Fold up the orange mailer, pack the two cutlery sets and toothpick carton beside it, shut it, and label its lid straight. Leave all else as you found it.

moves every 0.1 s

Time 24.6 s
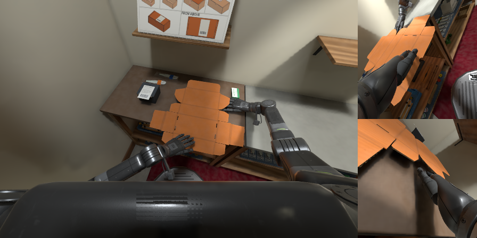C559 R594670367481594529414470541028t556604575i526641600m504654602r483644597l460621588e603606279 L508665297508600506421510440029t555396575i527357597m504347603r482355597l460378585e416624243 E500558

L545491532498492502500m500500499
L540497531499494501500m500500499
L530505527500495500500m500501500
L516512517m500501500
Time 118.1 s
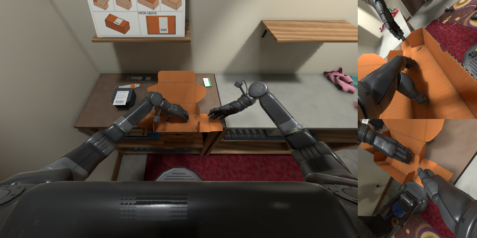C559 R558634324451547427464566566028t555604574i527643596m504650606r482645597l460624584e616600270 L503660344503600502400503500096t515513622i521394624m504394625r488393621l473397603e429612287 E500558

R506512509514504510500m500499500
R506513509514504510500m500505494
R506513510514505510500
R506513510514505510500
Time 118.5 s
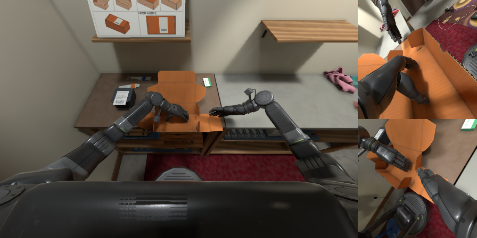C559 R560640328440553440460545580028t555604574i527643596m504650607r482645597l460624584e618604262 L503660344503600502400503500096t515513622i521394624m504393625r488393621l473397603e429612287 E500558

R505513511514504510500
R504514511514504510500m500499500
R503514512514504510500
R503514513514505510500m500504495
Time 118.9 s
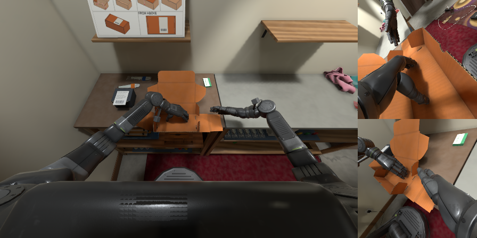C559 R562645332429554455460521589026t555604574i527643596m504647609r482645597l460624584e615609256 L503660344503600502400503500096t515513622i521394624m504393625r488393621l473397603e429612287 E500558

R503514513513505510500
R503514513513505510500
R502514514514504510500
R501514515514504510500
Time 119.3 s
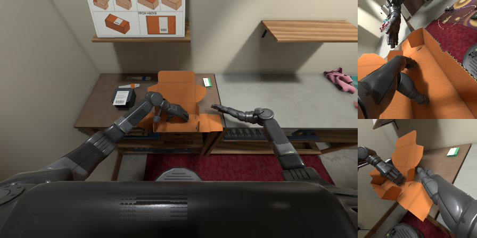C559 R563651338419550471465497594028t555604574i527643596m504650606r482645597l460624584e608615255 L503660344503600502400503500096t515513622i521394624m504393625r488393621l473397603e429612287 E500558

R501513515513504509500m500499500
R500509511508503506500m500503496
R499504505503501502500
R499500502
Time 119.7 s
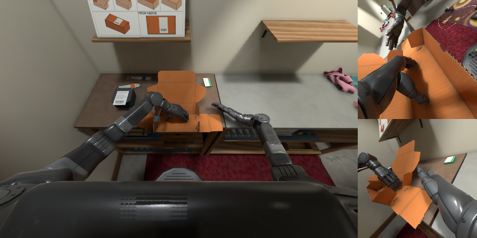C559 R564654342413546480469482594028t555604574i527643596m504650607r482645597l460624584e602618257 L503660344503600502400503500096t515513622i521394624m504393625r488393621l473397603e429612287 E500558

hold
hold
hold
Rm500499500
Rm500503496
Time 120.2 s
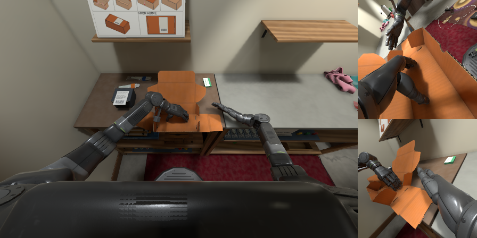C559 R564654342413546480469482593027t555604574i527643596m504649607r482645597l460624584e602618258 L503660344503600502400503500096t515513622i521394624m504393625r488393621l473397603e429612287 E500558

hold
hold
Lm501518503
hold
hold
hold
hold
Lm501518503
hold
hold
hold
hold
hold
Lm501517503
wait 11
Rt501500500i500500501l500500499
Rt516489504i499498503m500504495
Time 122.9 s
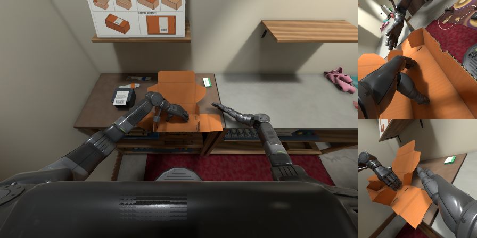C559 R564654342414546480469483594028t557603575i527643597m504650606r482645597l460623585e602618258 L503660344503600502400503500096t515513622i521394624m504394625r488393621l473397603e429612287 E500558

Rt530460518i497493506m500499498r501498502l501501499
Rt520427533i495492507m500486504r503495503l503502497
Rt483404536i496491507m500477506r504489506l506502498
Rt440405517i497493504m500488499r504489504l507501499
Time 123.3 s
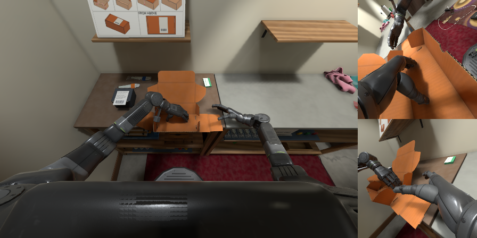C559 R564654342414546480469482593096t569514615i522633606m504632611r486636603l465624585e602618258 L503660344503600502400503500096t515513622i521394624m504394625r488393621l473397603e429612287 E500558

Rt440437500m500498497r502493502l506501498
Rt461466489m500500498l503501499
Rt485486491
hold
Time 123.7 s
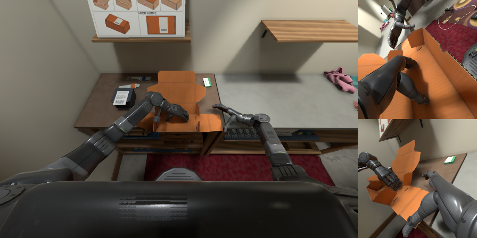C559 R564654342414546480469483593096t517464608i521630607m504631608r487631604l469625584e602618258 L503660344503600502400503500096t515513622i521394624m504394625r488393621l473397603e429612287 E500558

Rt498498497
hold
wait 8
R486502517498495499500 L496510498
R474503532495490498500 L498502499
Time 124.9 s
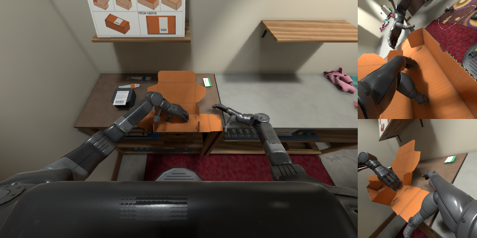C559 R562655344414546478467484593096t515463606i521630607m504631608r487631604l469625583e601617261 L503660344503600502400503500096t515512622i521394624m503394625r488393621l473397603e429612287 E500558

R466502539494487497500 L497497498t501496501m501517503
R467502532495489497500 L494496495t500501500
R468500518497493498500 L493500492t500503500m500507501
R470499504 L494505491t500504500m500503500
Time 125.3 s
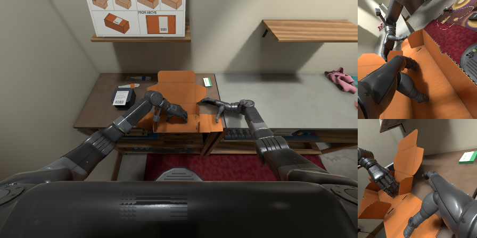C559 R549655355420546462453491588096t515464606i521630607m504631608r487631604l469625583e591611281 L502659341501600500400501500094t515510623i521394624m504408628r488393621l473397603e428612285 E500558

R471499497 L495511493m500501500
R472500494501501500500 L497516495m501498500
R480502487504503501500 L497516496m502494500
R489505477506506502500e508520460 Lm502490500
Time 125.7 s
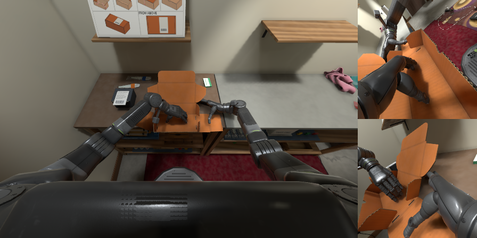C559 R539656354420547463454489588096t515464606i521630606m504631608r487631604l469625583e588616278 L502660341504600502400504500096t515513623i521394624m503407626r488393621l473397603e427613285 E500558

R494505472507508503500e510521452 Lm502489500
R494504472507509504500e506519452 Lm502488500
R492504474506510504500 Lm503487500
R491504478505512503500i501499501 Lm503485500
